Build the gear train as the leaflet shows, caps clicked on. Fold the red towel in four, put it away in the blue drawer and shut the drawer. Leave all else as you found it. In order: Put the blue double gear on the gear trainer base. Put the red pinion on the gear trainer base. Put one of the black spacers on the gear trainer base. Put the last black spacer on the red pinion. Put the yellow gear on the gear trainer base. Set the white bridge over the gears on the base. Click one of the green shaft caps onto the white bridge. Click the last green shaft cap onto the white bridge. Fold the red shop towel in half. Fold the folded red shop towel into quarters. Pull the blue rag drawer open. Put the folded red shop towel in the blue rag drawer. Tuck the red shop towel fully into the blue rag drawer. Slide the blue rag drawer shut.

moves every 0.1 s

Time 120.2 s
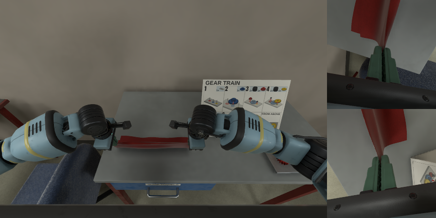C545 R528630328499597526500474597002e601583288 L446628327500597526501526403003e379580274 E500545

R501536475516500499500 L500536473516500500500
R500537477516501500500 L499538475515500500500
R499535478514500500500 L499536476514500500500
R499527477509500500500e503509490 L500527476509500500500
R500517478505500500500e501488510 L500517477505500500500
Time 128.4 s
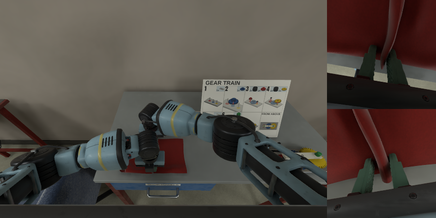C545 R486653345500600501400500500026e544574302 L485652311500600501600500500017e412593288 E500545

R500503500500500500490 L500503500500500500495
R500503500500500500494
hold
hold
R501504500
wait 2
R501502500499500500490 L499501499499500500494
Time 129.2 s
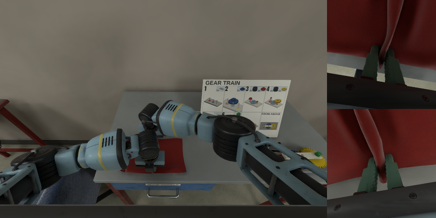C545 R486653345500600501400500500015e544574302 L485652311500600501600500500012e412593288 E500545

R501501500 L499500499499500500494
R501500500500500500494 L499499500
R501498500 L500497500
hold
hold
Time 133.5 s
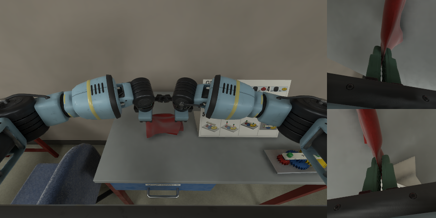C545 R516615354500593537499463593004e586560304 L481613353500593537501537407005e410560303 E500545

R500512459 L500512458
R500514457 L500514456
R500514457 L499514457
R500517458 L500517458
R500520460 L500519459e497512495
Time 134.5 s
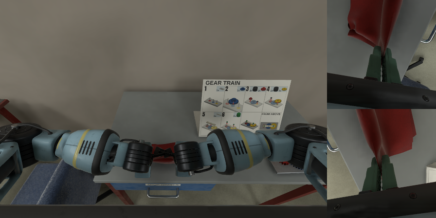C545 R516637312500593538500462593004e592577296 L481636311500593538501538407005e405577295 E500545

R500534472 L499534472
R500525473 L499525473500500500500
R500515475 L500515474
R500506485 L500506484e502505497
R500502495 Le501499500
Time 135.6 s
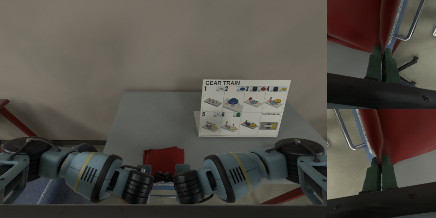C545 R516649299500593538500462593008e590586292 L481647298500593537501537407007e407585291 E500545

hold
hold
R500497499 L500497499
R500487497499500500500 L500487497499500500500
R503478496498500501500 L496478496498500500500
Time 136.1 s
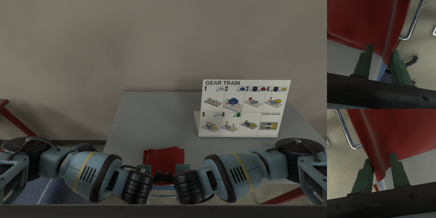C545 R516648299500593537500463593027e590585292 L481646298500593537501537407029e407584292 E500545

R514472499498500501500 L485473499497500501500
R528472504498499500507 L472473504498500501506
R540475511 L459477511
R547480514499500500507 L452482515499500500507
R549481515 L451483516e450469477
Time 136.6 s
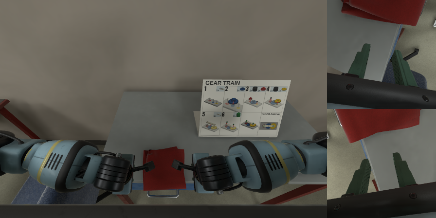C545 R529634301499594535500465594038e609574288 L467633300499594534500534406038e389573287 E500545

R545483514 L455484514e457471475
R536486511 L463488511e467478477
R525490507 L475492508e479485483
R513495504 L487496505
L497498502501500500503
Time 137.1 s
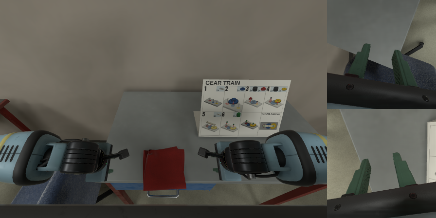C545 R549626307499594534500466594038e624563278 L448626306500594534500534406038e373562277 E500545

R500501501
hold
hold
hold
B499500500
B492500500
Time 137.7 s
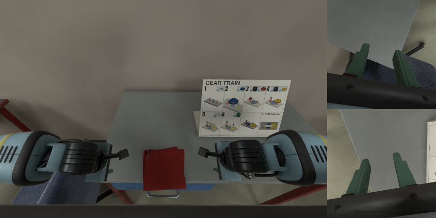C545 R549626307499594534500466594038e624563278 L448626306500594534500534406041e373562277 E500545

B480500500
B467500500
B456500499
B447500499
B441501499
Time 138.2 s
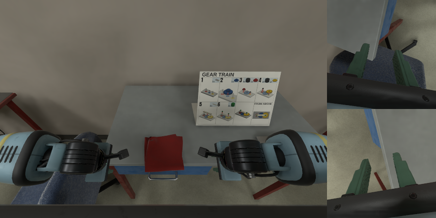C545 R549626307499594534500466594038e624563278 L448626306500594534500534406041e373562277 E500545

B437501499
B435501499
B436500499
L500500500 B440500499
B447500499
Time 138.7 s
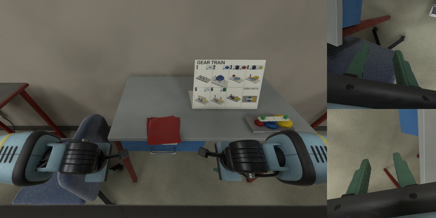C545 R549626307499594534500466594038e624564282 L448626306500594535500535406041e373563280 E500545

B455500500
B465500500
B477501500
B490501500
hold
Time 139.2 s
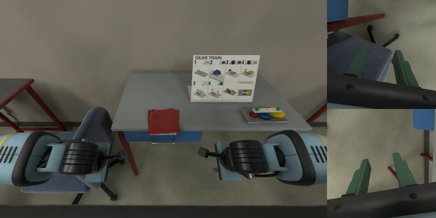C545 R549626307499594535500465594038e624564279 L448626306500594535500535406041e373563278 E500545

hold
hold
hold
hold
hold
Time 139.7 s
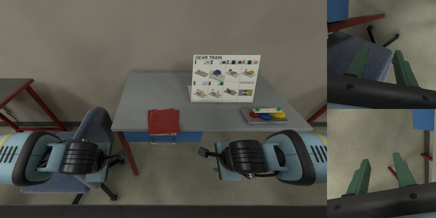C545 R549626307499594534500466594038e624563278 L448626306500594535500535406041e373562277 E500545

hold
hold
hold
R491508508502500500500
R480517517503500500500
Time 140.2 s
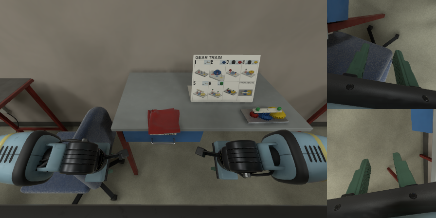C545 R546629310499593536500464593038e623565279 L448626306500594535500535406041e373562277 E500545

R471525525505500500500
R465529531506500500500
R462532533507500500500
R461532534508500500500
R461532534508500500500
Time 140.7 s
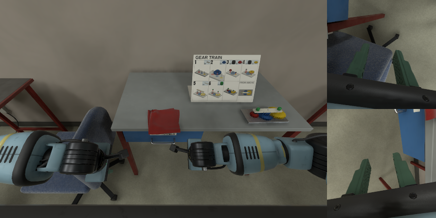C545 R527645326500589547500453589038e603577290 L448626306499594535500535406041e373562277 E500545

R460532534507500500500e454519514
R461532534507500500500
R461532534508500500500
R461533533508500500500
R462533532507500501500e447513503
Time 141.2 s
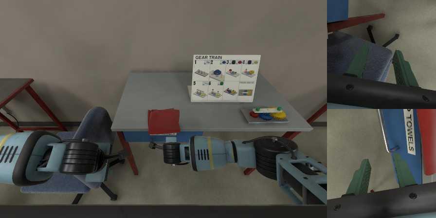C545 R508661343501582557500443582038e577588295 L448626306499594534500534406041e373562277 E500545

R470532531505500501500e448501506
R479531529504500500500e451495506
R489528526e460497501
R496526522e470505495
R500522519e475510490
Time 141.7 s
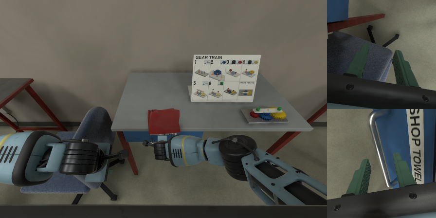C545 R498678359501579561500439579038e553589295 L448626306500594535500535406041e373562277 E500545

R500521515500500501462e476511488
R500512510
hold
hold
hold
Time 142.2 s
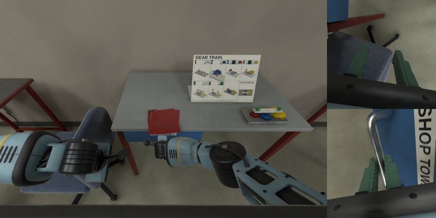C545 R498683362500579561499439579012e546592292 L448626306500594535500535406041e373562277 E500545

hold
hold
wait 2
R501500487
R501500471
R501500455498501500500
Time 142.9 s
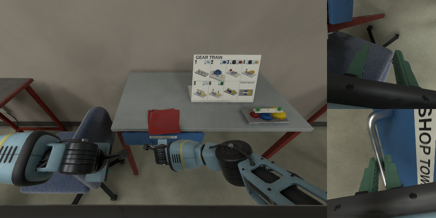C545 R498683356500579562499438579012e551592292 L448626306500594534500534406041e373562276 E500545

R501500448495501500500
R500500443492501501500
R500500440491501501500
R500501438490501501500
R500501437490501501500
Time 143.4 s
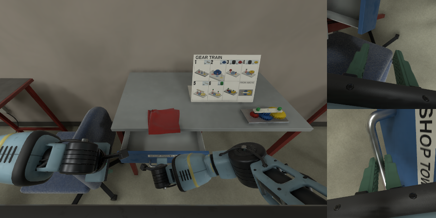C545 R498683323501586550499450586012e561594292 L448626306500594535500535406041e373562276 E500545

R500501437490501501500
R500501437490501502500e509507494
R500501438490501502500
R500501438490501501500
R500501439491501501500
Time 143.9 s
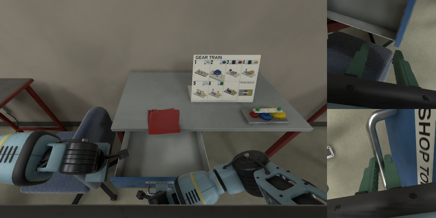C545 R498683290501593536499464593012e565599288 L448626306500594534500534406041e373562277 E500545

R500501441491501501500
R500501450492501501500
R500501462494501501500
R500501480496501501500
hold
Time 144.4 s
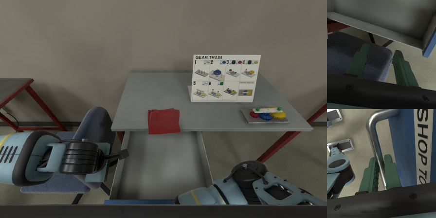C545 R498683271501596527499473596012e565604283 L448626306500594534500534406041e373562277 E500545

hold
R500501501499501501528
hold
hold
hold
